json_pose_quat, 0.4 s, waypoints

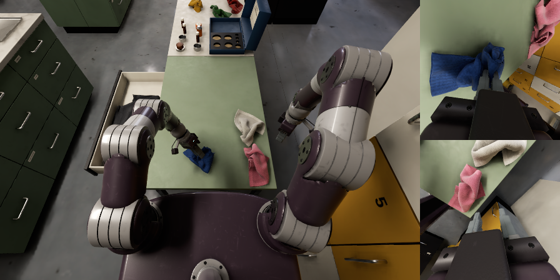R 433 -316 329, 0 0 -100, 77 -64 0, 41. L 413 46 170, -35 -55 -76, -42 -63 65, 10. Base. Head 0 60. Camera 10 -1 1026, 50 0 -87, 0 -100 0
{"right": {"position": [0.433, -0.316, 0.329], "rotation": [0.001, 0.906, 0.424, 0.001], "gripper": 0.041}, "left": {"position": [0.413, 0.046, 0.170], "rotation": [0.335, 0.899, -0.266, -0.093], "gripper": 0.010}, "base": [0.000, 0.000, 0.000], "head": [0.000, 1.049]}

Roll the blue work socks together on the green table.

{"right": {"position": [0.434, -0.316, 0.329], "gripper": 0.040}, "left": {"position": [0.412, 0.044, 0.171], "rotation": [0.336, 0.899, -0.267, -0.093], "gripper": 0.020}, "base": [0.001, 0.000, 0.000]}
